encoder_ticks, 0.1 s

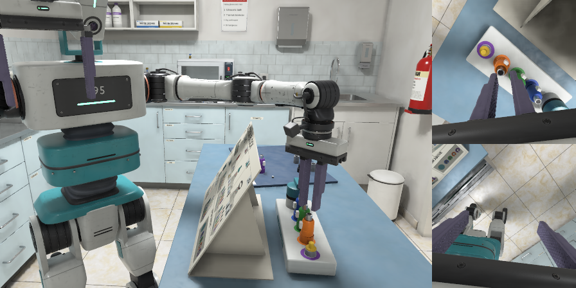R joints 125 33 -76 98 -53 115 -103, 345 -141 405, 0 0 -100, 0 -100 0, 128. L joints 90 32 -83 48 -95 95 110, 618 329 140, 0 0 -100, -100 -8 0, 23. Torso joints 392. Base. Camera 1002 -264 495, -75 59 -30, 62 79 1
3467,2428,1180,3163,1443,3361,874,128,3076,2413,1105,2590,968,3133,3300,23,392,0,0,2048

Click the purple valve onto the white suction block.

3468,2428,1180,3163,1443,3361,875,128,3090,2509,1112,2713,978,3169,3348,33,392,0,0,2048
